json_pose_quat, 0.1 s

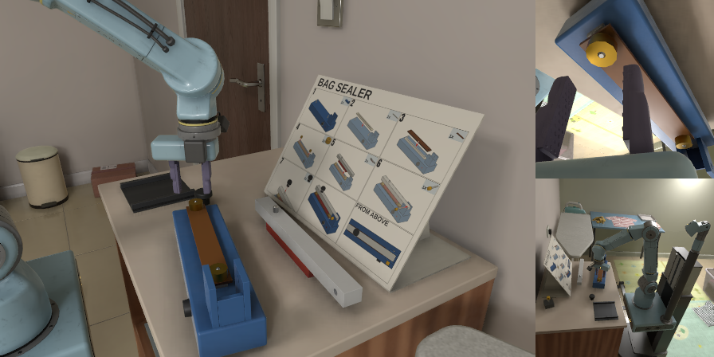R 412 -71 106, -1 1 -100, 85 -53 -1, 40. Base. Camera 211 -688 398, 43 81 -40, 88 -48 -2
{"arm": {"position": [0.412, -0.071, 0.106], "rotation": [0.004, -0.874, -0.486, 0.001], "gripper": 0.040}, "base": [0.000, 0.000, 0.000]}

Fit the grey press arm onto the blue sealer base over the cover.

{"arm": {"position": [0.421, -0.083, 0.111], "rotation": [0.003, -0.772, -0.636, 0.002]}}
